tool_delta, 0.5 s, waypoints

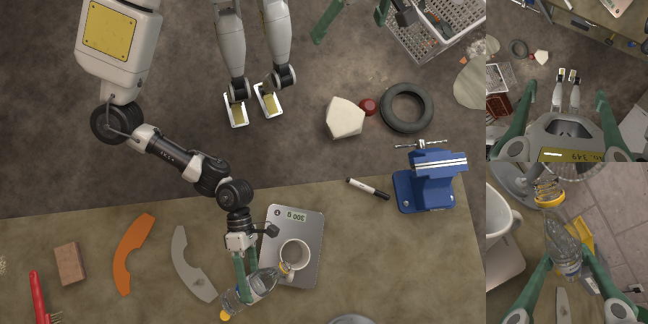R 21 930 -152, 16 24 -96, -39 -87 -29, 54. L 215 644 408, 0 100 0, -96 0 -30, 124. Camera 1045, 0 98 19, 100 0 0

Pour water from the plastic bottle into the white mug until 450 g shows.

R500495501490500483498 L499500500
